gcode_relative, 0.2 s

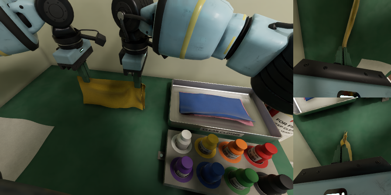R 533 98 115, 0 1 -100, -100 -1 0, 2. L 530 281 115, 0 0 -100, -100 -1 0, 2. Base. Head 10 48. Camera 224 14 400, 66 12 -74, 17 -98 0

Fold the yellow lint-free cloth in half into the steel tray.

T1 G91 G1 X-0.5 Y-2.9 Z23.2 A-0.2 B-1.7 C-0.4 S4.3
T2 G91 G1 X0.5 Y-3.0 Z23.6 A0.2 B-1.5 C-0.4 S0.0
